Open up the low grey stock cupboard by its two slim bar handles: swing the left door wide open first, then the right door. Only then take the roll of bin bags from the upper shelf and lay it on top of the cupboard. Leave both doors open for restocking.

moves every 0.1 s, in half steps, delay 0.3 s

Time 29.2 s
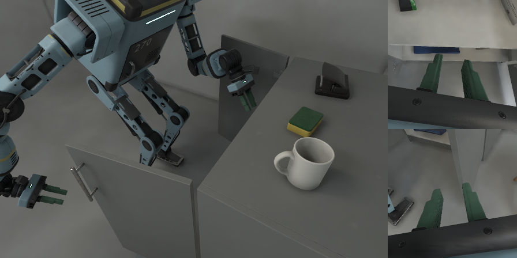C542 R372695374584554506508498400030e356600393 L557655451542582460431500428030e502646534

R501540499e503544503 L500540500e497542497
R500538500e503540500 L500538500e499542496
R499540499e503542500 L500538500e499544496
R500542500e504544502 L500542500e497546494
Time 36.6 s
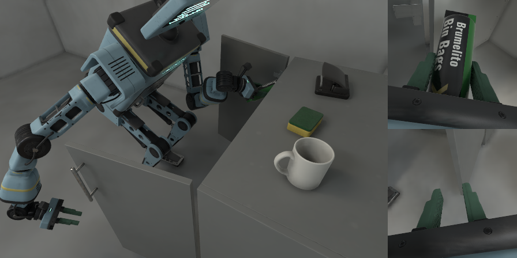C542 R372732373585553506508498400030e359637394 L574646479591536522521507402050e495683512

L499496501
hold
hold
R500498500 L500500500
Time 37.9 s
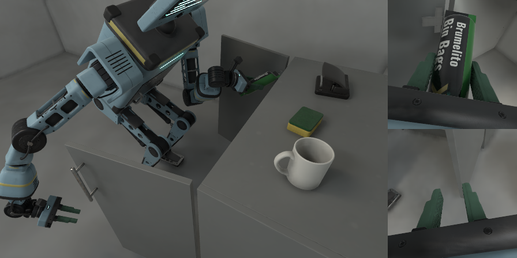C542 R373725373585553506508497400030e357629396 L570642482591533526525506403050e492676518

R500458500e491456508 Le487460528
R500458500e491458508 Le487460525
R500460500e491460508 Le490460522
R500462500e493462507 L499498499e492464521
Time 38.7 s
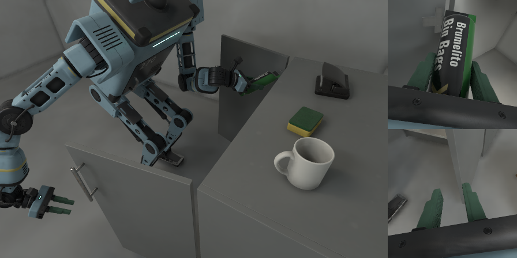C542 R373708373585553506508497400030e353612399 L570642482591533526525507403050e487660528

R499486501e495484507
R499490501 L500496500
L500496500
hold
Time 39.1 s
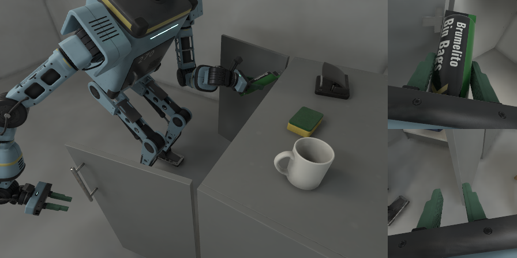C542 R373703373585553505508497400030e351607400 L570643482591533526525507403050e487655530

hold
L499494501
L493480507500502500500
L487458512500506503500
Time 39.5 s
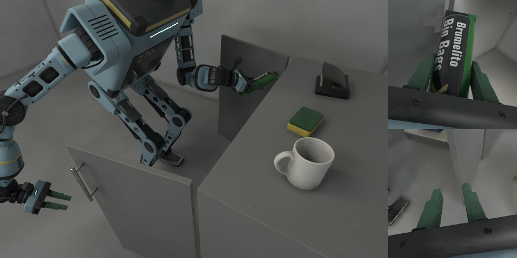C542 R372702373585553505508497400030e351607401 L570642482591533526525507403050e487655530

L486430518500512506500
L492408521502516509500
L511400515504520510500
L532402506502522511500
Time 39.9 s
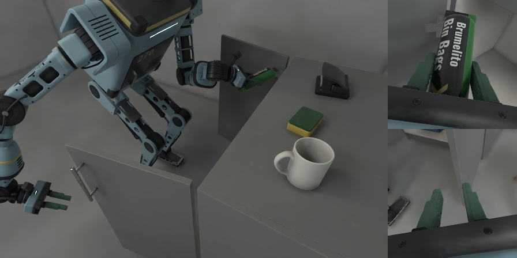C542 R372702374585553505508497400030e351607401 L567634485591536521520507402050e486655530

L554414491502522511500
L573428479502522511500
L586446470502522511500
L592460465502522511500
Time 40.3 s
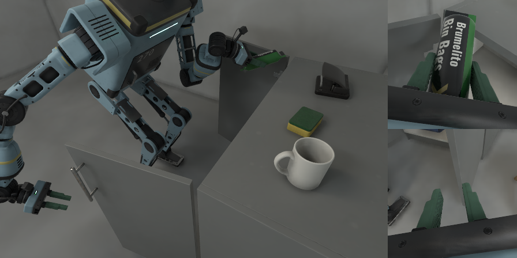C542 R372702374585553505508497400030e351607401 L574614486590544508503510401050e496651519

L597472461501522510500
L598482459501520510500
L598492457501520510500
L598500457501520510500
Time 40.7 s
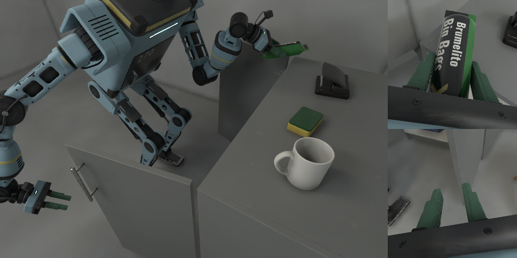C542 R372702374585553505508497400030e351607401 L594604479585552494486511402050e513640508

L597510455501522510500
L596518454502522511500
L585526460502522511500
L570532467502522511500
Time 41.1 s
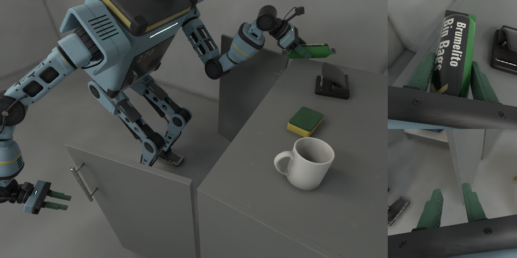C542 R372702374585553505508497400030e351607401 L615604469578559482470510405050e527629505

L546528477500516508500
L525520488500510506500
L510512496
hold
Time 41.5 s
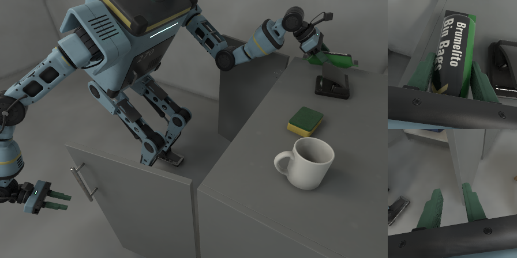C542 R373702374585553505508497400030e351607401 L630610462569566471455508411050e537621505

L500500500500500500500
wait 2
L499502501
L499508501
L500510500
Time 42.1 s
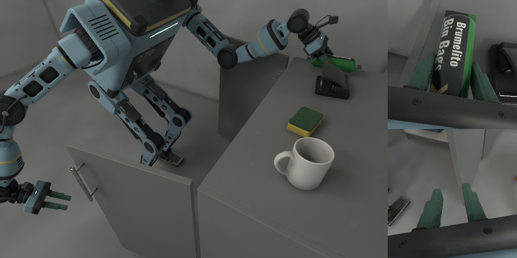C542 R372702374585553505508497400030e351607401 L632612461568567470453507412050e538620506

L500508500
L500508500
L499510501
L499510501
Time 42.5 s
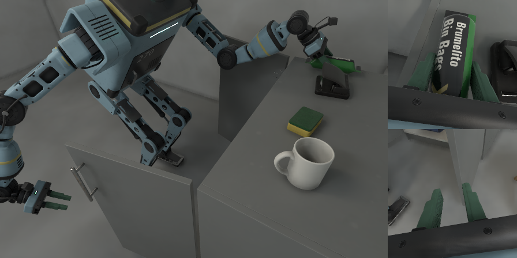C542 R372702373585553505508497400030e351607401 L632613461568567470453507412050e538621506

L500508500
L500498500
hold
hold
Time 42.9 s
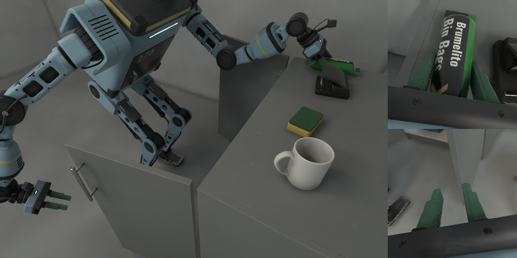C542 R372702374585553505508497400030e351607401 L631615461568567470453507412050e537622507

hold
hold
hold
L500500500500500500520
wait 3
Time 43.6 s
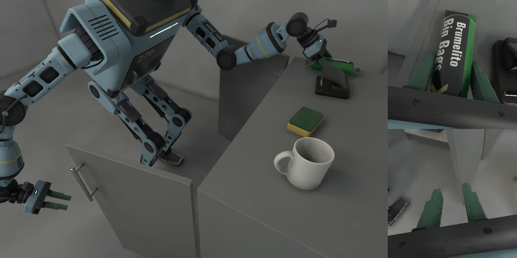C542 R372702374585553505508497400030e351607401 L632615461568567470453507412050e537622507

L496494501
L488482505
L475462512
L458440519
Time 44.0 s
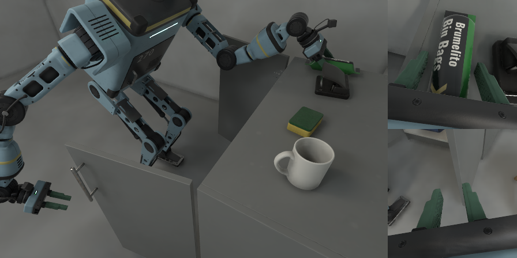C542 R372702374585553505508497400030e351607401 L631615461568567470453507412070e537622507

L444424524
L441420527
L445430526
L454444520
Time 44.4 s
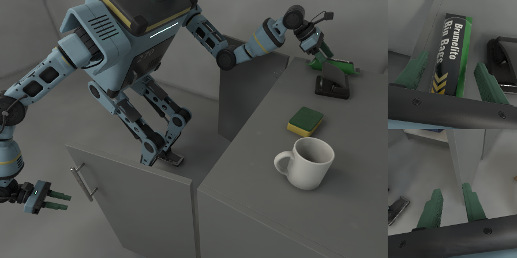C542 R372702373585553505508497400030e351607401 L625604465568567469453507412070e537621505

L468462515
L485484508
hold
hold
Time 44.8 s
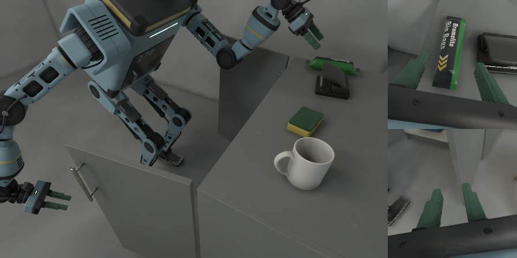C542 R372702374585553505508497400030e351607401 L613590469568566469453507412070e537618503

hold
hold
hold
hold
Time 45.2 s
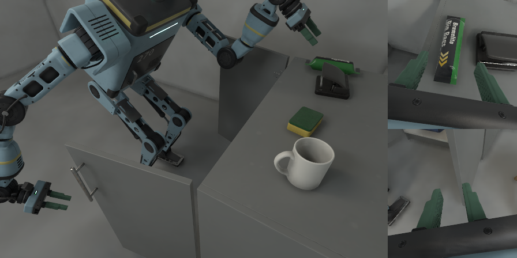C542 R372702374585553505508497400030e351607401 L612589470568567470453507412070e537618503

hold
hold
hold
hold
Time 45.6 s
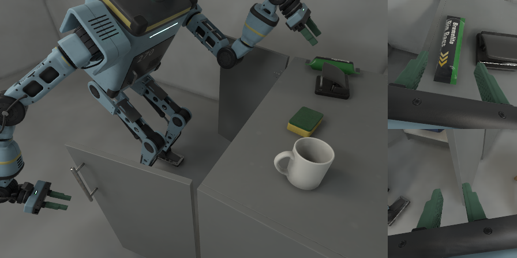C542 R372702374585553505508497400030e351607401 L612589470568567470453507412070e538618503

hold
hold
hold
hold
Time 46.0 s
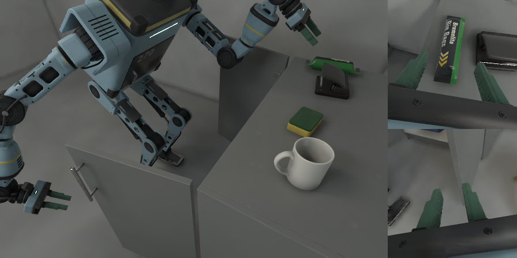C542 R372702374585553505508497400030e351607401 L612589470568567470453507412070e538618503

done
